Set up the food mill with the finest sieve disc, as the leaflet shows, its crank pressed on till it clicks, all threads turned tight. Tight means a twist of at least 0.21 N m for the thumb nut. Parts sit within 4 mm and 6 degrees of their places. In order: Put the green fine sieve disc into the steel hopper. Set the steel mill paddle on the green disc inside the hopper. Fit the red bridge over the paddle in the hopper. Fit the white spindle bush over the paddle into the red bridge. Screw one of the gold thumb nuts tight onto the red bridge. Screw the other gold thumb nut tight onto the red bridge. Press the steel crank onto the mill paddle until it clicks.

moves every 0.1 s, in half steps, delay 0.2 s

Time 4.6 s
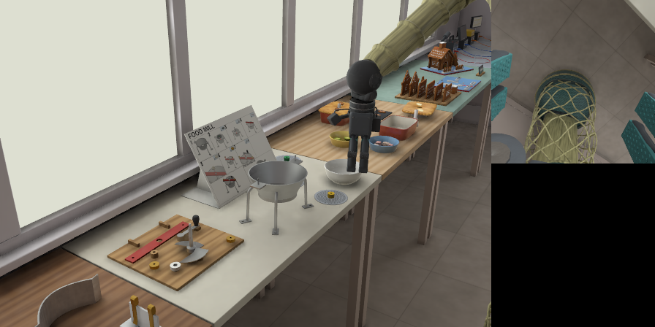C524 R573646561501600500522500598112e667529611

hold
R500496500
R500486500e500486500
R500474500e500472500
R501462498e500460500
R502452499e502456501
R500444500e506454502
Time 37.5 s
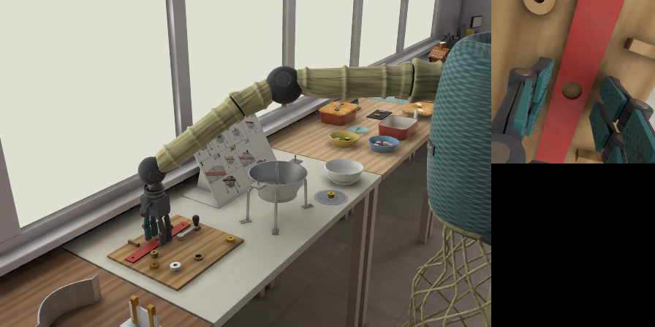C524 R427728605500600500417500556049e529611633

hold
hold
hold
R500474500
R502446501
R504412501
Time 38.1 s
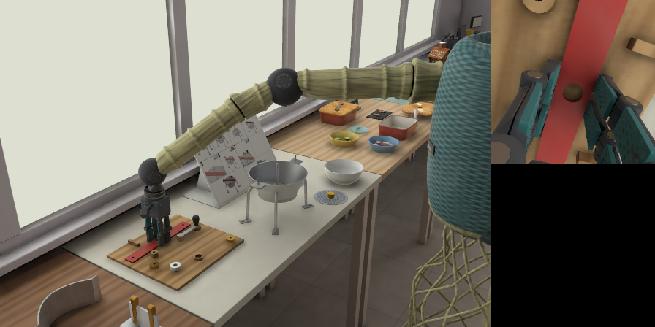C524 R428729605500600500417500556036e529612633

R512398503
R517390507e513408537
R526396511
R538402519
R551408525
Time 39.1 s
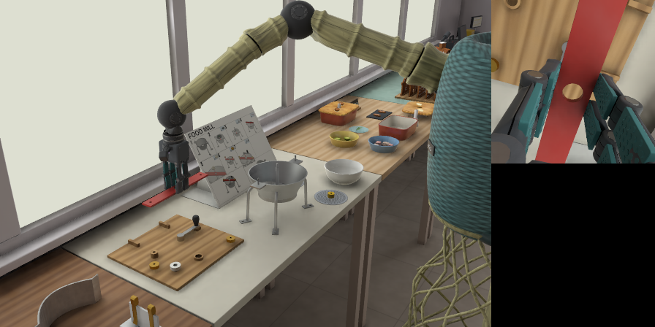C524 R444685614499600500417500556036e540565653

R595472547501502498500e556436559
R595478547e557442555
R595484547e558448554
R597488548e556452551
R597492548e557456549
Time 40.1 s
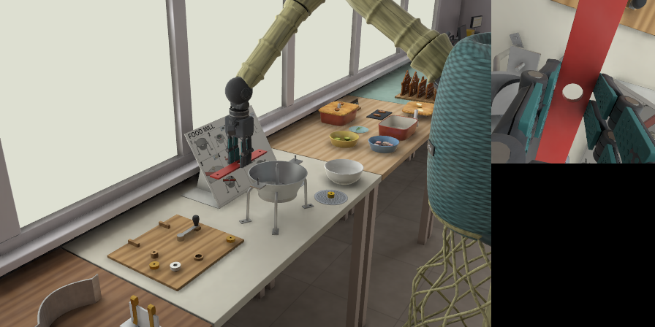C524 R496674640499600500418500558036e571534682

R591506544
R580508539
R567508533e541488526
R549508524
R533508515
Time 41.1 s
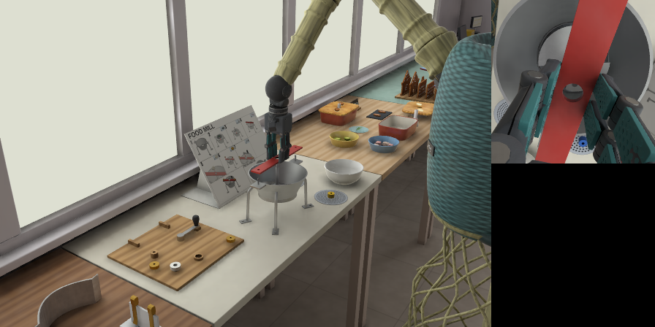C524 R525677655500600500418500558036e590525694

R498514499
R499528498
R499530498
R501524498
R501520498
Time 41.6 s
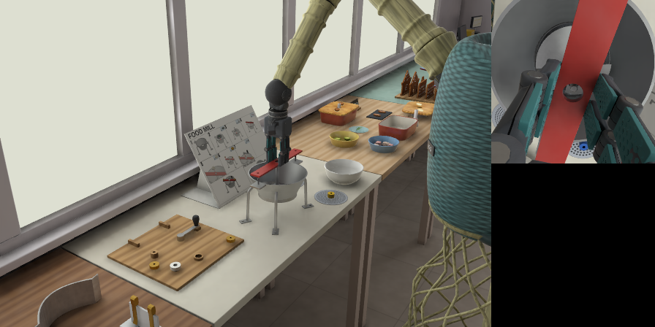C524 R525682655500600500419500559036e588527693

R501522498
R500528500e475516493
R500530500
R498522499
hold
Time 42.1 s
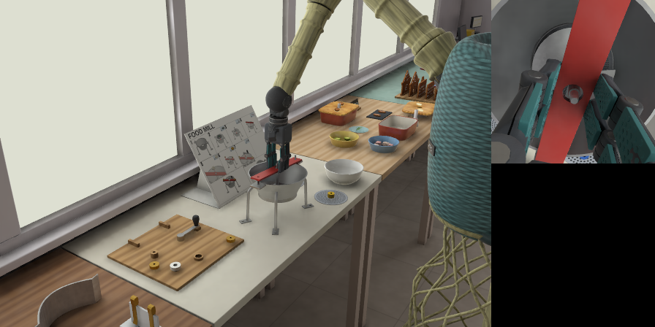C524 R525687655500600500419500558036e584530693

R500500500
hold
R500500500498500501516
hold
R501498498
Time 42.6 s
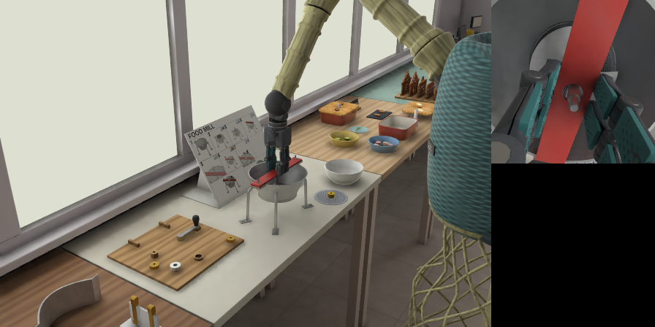C524 R525689655501600501419500558036e581531691

hold
hold
hold
hold
hold
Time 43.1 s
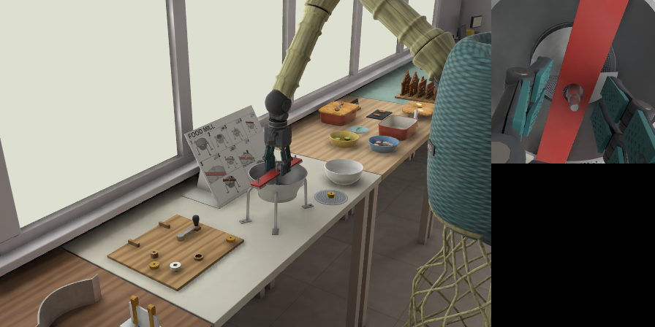C524 R525689655500600500419500558052e581531692

R500498500
hold
hold
hold
R501478498
R501458498
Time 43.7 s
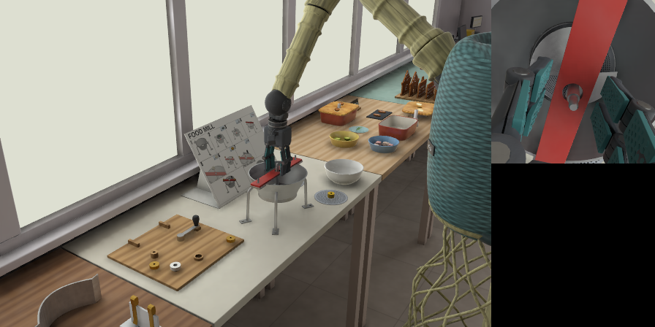C524 R525689655500600500419500558052e582531692

R501452498
R498458493500502500500
R481464478500504500500
R462468458500508500500e488492476
R446474439501512498500e467498462
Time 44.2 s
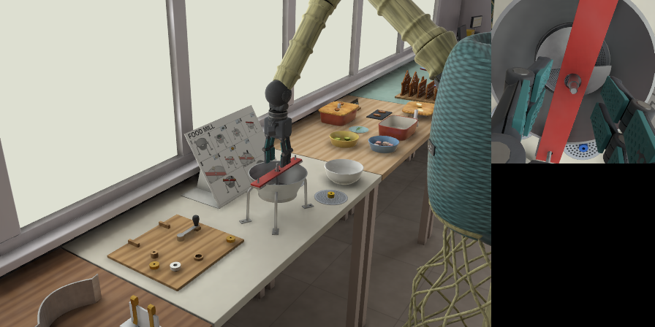C524 R525680654500600500419500559052e588527693

R435478428500514500500e452500447
R431486420500514500500e443504438
R429494420500514500500e441512436
R429504420500514500500e439518435
R428510422499514502500
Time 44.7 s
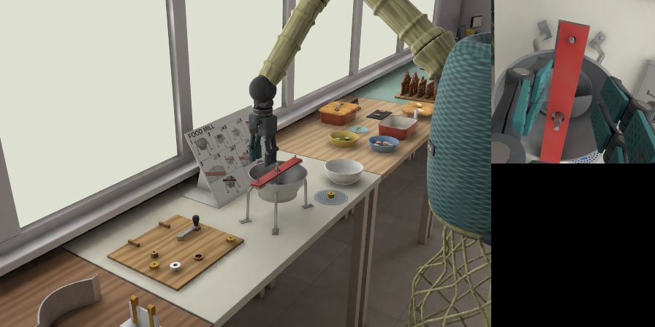C524 R510674639500600500426500567052e578526681

R428516422499514502500
R430520422499514502497
R432526423499514502500
R432532425499514502500e443544436
R433536427499514502500
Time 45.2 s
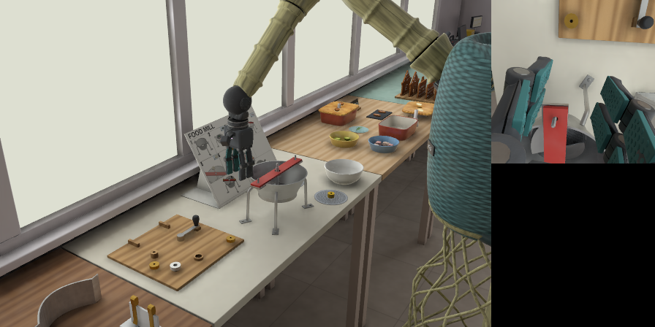C524 R493676620501600500434500575052e562532663

R433540427499514502500
R435544430499514502500
R436548430499512502500
R438552431499514502500
R439556435499514502500
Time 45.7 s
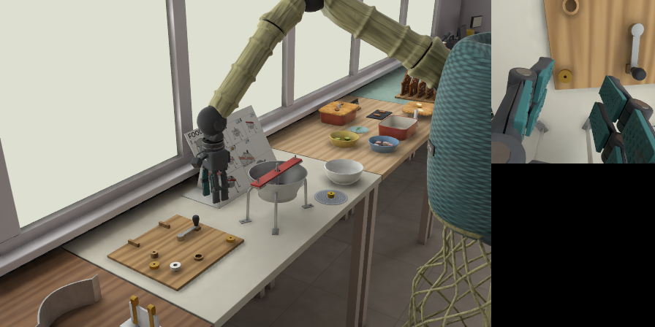C524 R475686599501600500444500583049e547545644

R441560438499514502500e460580443
R441562438499514502500
R442566440499514502500
R447566444501514502500
R455562454501512502500
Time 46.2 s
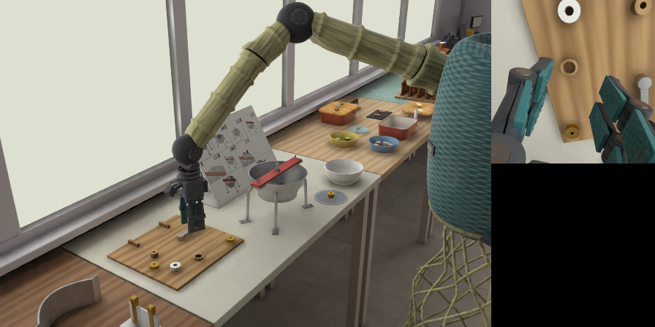C524 R457702579501600500457501590049e535566627

R465552463499510502500
R474538476499506502500
R483526487499504502500
R493514496
R498506499
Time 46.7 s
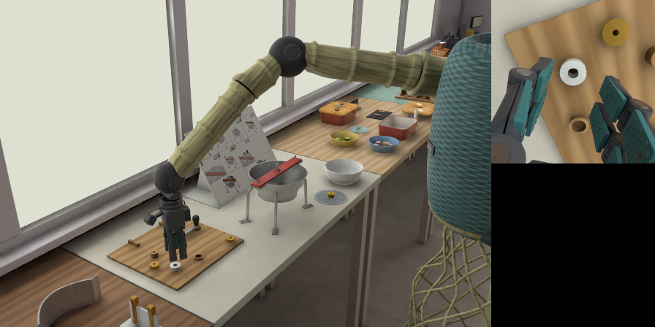C524 R447716568501600500466501594049e530586614

hold
hold
hold
hold
R502518501
R503534503501500502500
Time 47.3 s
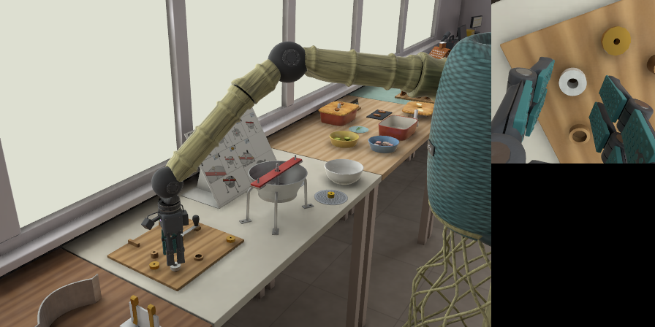C524 R445719566501600500467501594049e530588613

R504538501
R500526500500500500466
R502516501
R500506500
hold
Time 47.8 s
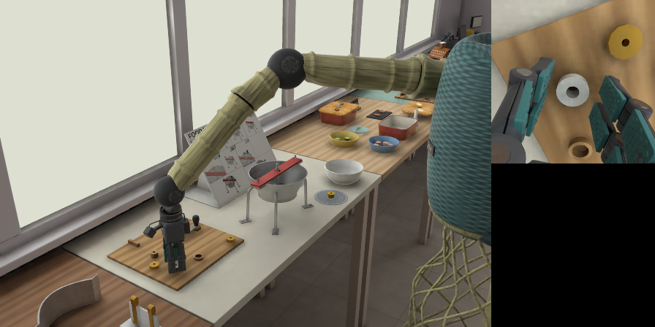C524 R446726567500600500467500594043e529593612

hold
hold
hold
R503480503
R507458506e504462516
R519436522e510432532
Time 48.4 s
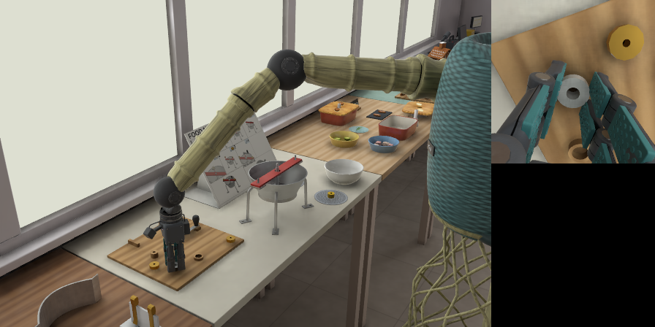C524 R446727567500600500467500594027e529593612

R537430539e515414544
R547424555e522400554
R555428563e527402559
R558432566e533406561
R562436569e535412560
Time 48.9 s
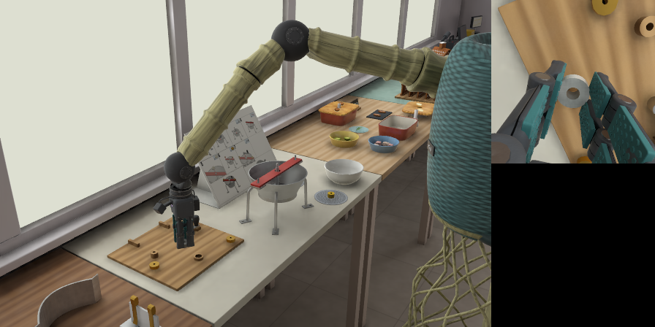C524 R454709576499600500467500594027e532574620

R563440572e539416561
R565442572e543422562
R566448575
R566450577
R566452577
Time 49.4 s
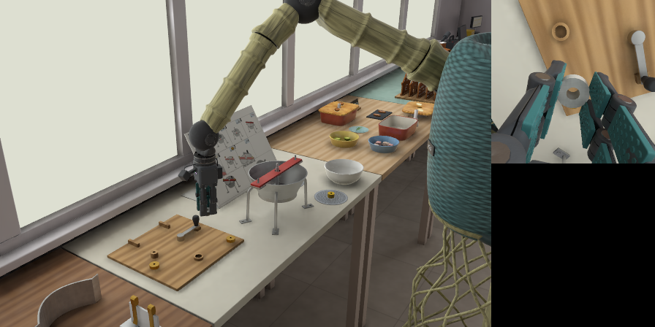C524 R471693595499600500467500594027e542550636

R568456577
R570460578
R571464580e556450566
R571468580e558456568
R570470582
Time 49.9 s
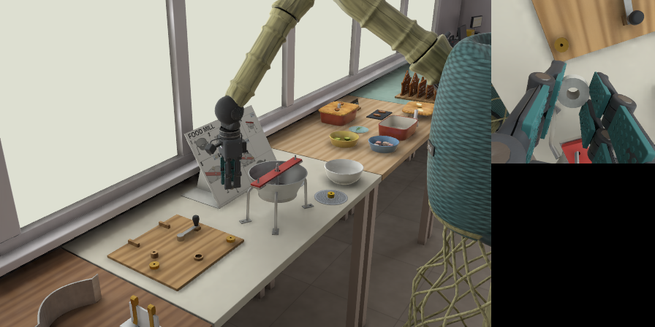C524 R488681615499600500467500594027e557533651

R572474583
R573478581
R573484581
R569490580e560478558
R563496572
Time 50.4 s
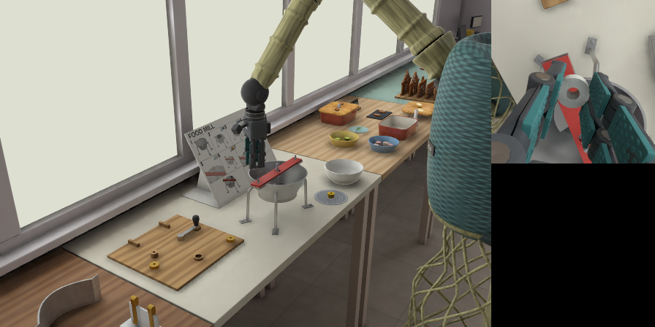C524 R508674637499600500467500594027e573522668

R553502563
R538506544
R525508528
R513506514
hold
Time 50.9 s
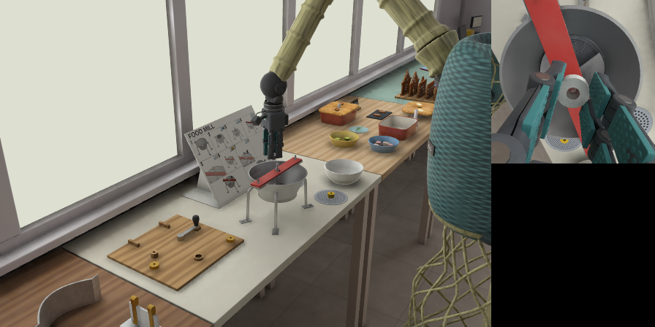C524 R522674653500600500467500594027e586518680

hold
hold
R508514500
R516528502
R513532504500494500500
R506528502500486500500
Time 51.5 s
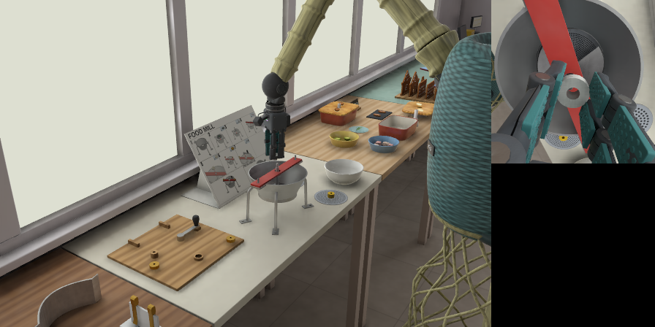C524 R523676654500600500467500594027e586518680

R500522500500478500500
R501516498500472500500e495522524
R501514498500466500500
R500514500499462502500
R502512501500462500500
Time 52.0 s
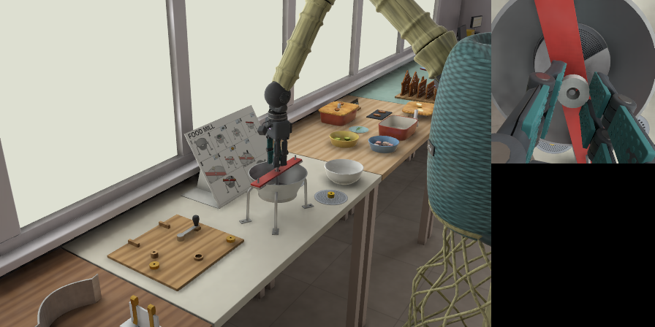C524 R525682655500600500455500589027e583522682

R504512501500462500500
R502510501500462500500
R501510498500462500500
R501508498500462500500
R501512498500462500500e503522528
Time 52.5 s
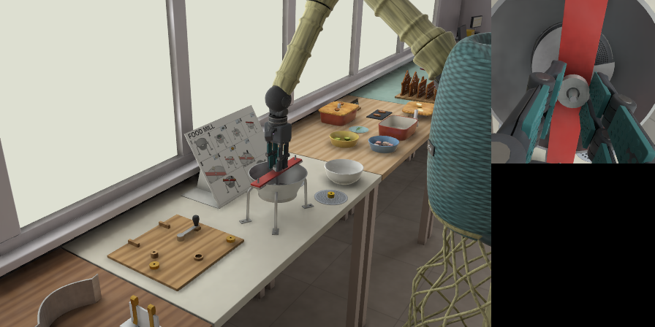C524 R525686655500600500425500566027e583528689

R500512500500462500500e503524528
R500512500500464500500e502520523
R500510500500468500500
R500510500500474500500
R500510500500482500500
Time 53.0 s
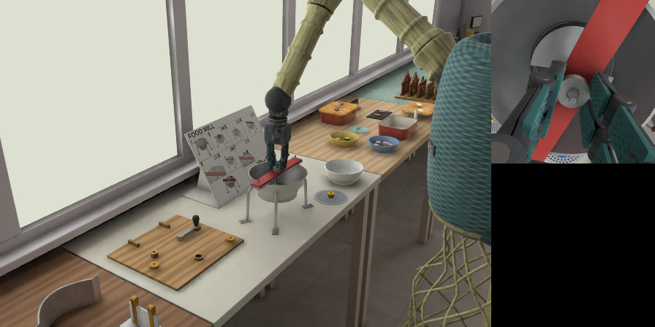C524 R525687655500600500408500540027e584532695

R500506500500488500500
R500504500500494500500
hold
hold
R500502500500500500521
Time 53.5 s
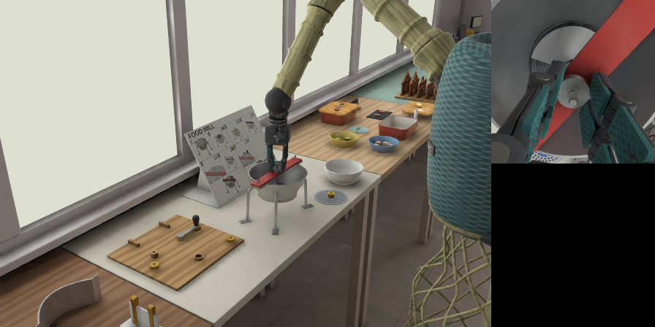C524 R525688655500600500402500522027e585534698

hold
hold
hold
hold
hold
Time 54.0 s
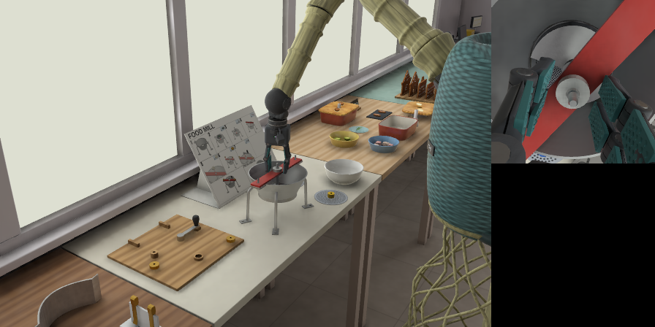C524 R525688655500600500402500522048e585534698

R501498498
hold
hold
R502478501
R500460500
R497456497500498500500
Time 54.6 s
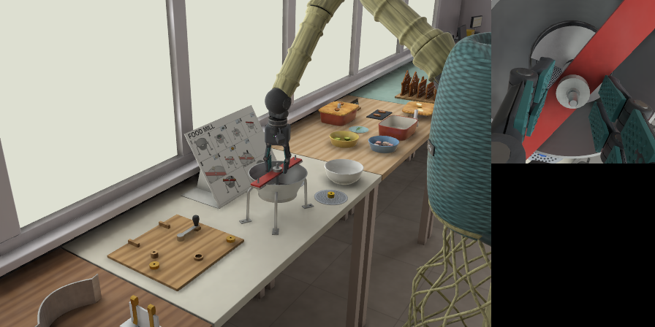C524 R525688655500600500402500522048e585534698

R490464493500494500500e518494509
R464472486500486500500e499506504
R439476474501478498500e476516495
R417480462501472498500e457526484
R407486453500468500497e444530476
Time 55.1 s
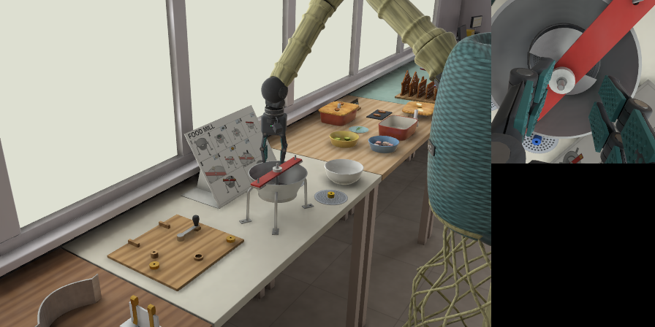C524 R520678653500600500401500515048e590531700

R408496443499468502500e436534468
R411506438499468502500e434536461
R419518432501466502500e430540453
R427528426499466502500
R444542420499466502500
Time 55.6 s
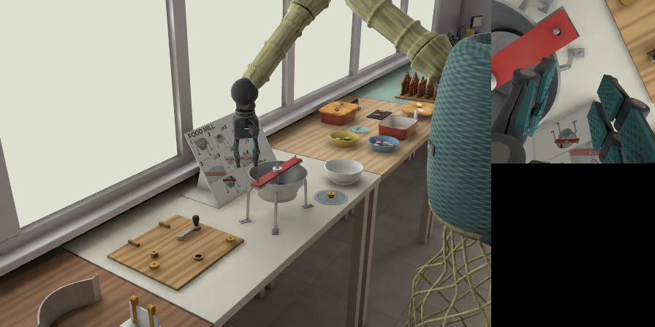C524 R496676639501600500401501485045e575540692

R457556417499466502500
R473566420499466502497
R486576425499466502500e445554453
R498584433499466502500e449558459
R506590441499468502500e455558460
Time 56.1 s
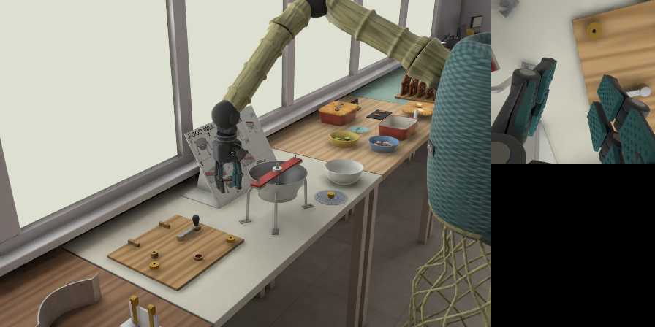C524 R484688620501600500409501458045e556552678

R510588455499470502500
R511582468499472502500
R510566480499478502500
R505550489499484502500
R502532494500490500500
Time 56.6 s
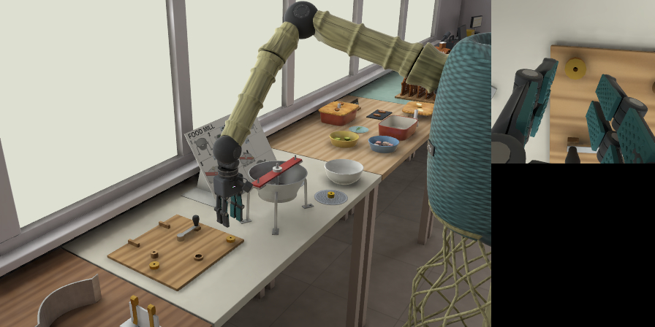C524 R485711606501600500425501433042e544567667

R501520498500494500500
hold
R502502499
hold
hold
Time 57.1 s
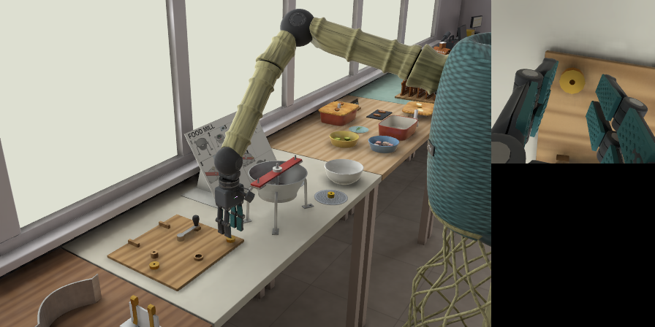C524 R486719605500600500432501427042e541572665

R498512501500504500500
R497526503500508500500e494522500
R498532501
R498528501
R500522500499502502500
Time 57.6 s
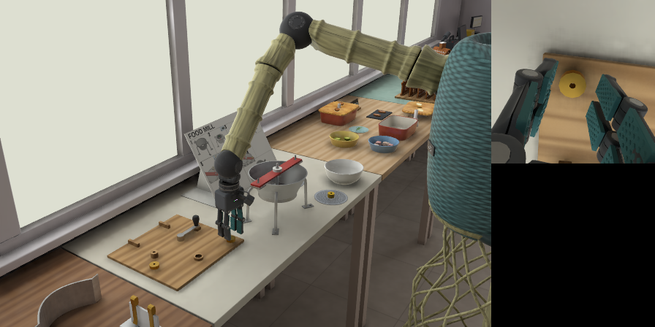C524 R486723605501600500429501429042e541575664

R501516498499502502472
R501508498500500500500
R500504500
R500502500
hold
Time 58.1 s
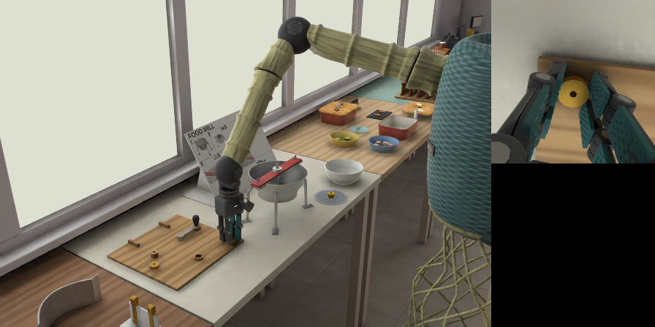C524 R485727605500600500429500430026e539578663

hold
R500474500500496500500
R502444501500490500500
R502412501500484500500e527448530
R505398504500478500500e533444538
R509390507500474500500e538442542
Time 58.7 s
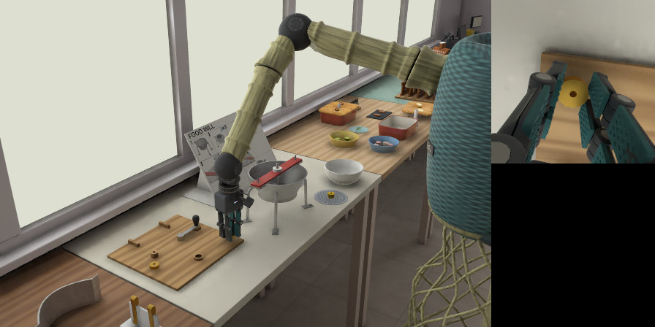C524 R485722605500600500431500428026e541574665

R511392511501472498500
R517396521501472498500
R525398530501474498500
R536408543501474498500e561454565
R545420554501472498500e566464575
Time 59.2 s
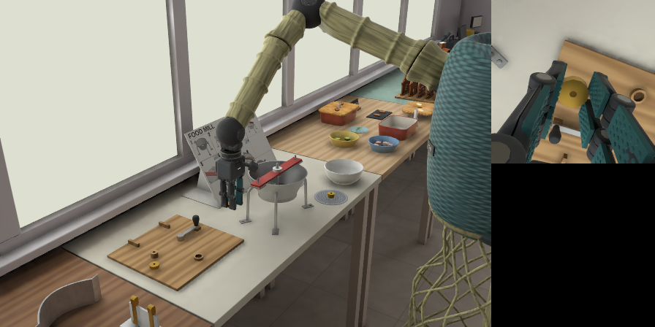C524 R488694608500600500450500414025e552558676

R554440567501472498500e571474580
R559454577501474498500
R564472582501474498500
R568482583501472498500
R569492586501472498500e584510586
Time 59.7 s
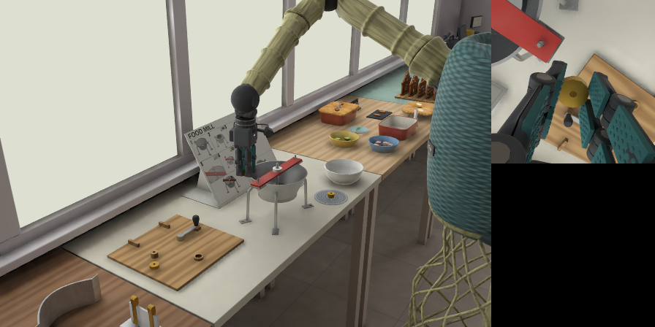C524 R500675624500600500473500404025e570549695

R567496585500474500500e586518584
R569502586501474498500e587524581
R569506586502472499500e591528575
R569510586502472499500e596534573
R567512585501474498500e599540569
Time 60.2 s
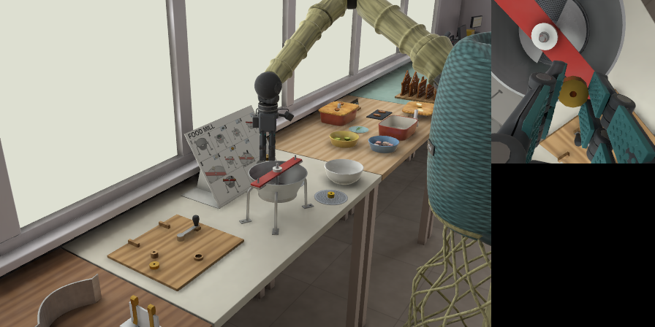C524 R516672644499600499495499400025e593551717

R567512585501474498500e600548565
R566514583502474499500e606556565
R559516573502478501500
R550516560502480499500
R535514545502484499500
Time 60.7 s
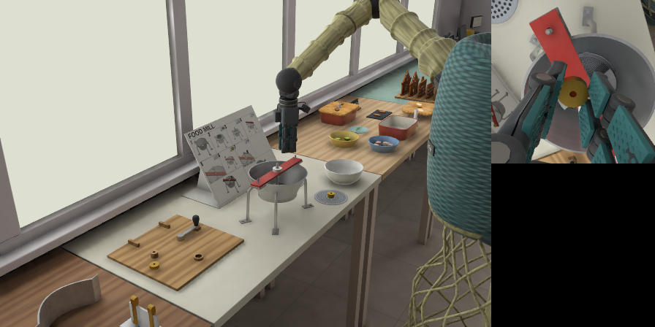C524 R536674669500600499522500403025e621564736

R523512529501490498500
R513508514
hold
hold
hold
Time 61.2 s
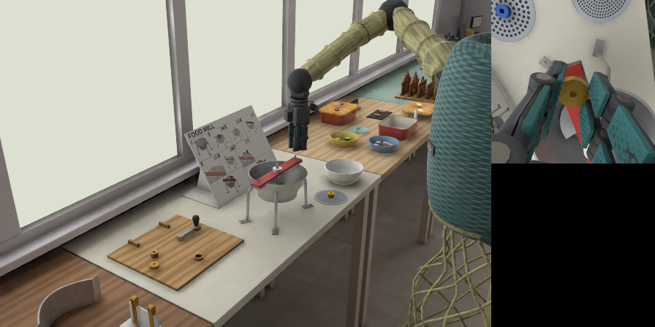C524 R544678680500600499534499406025e636574743

R493510496
R487520496
R488522497
R494516498
R501512498
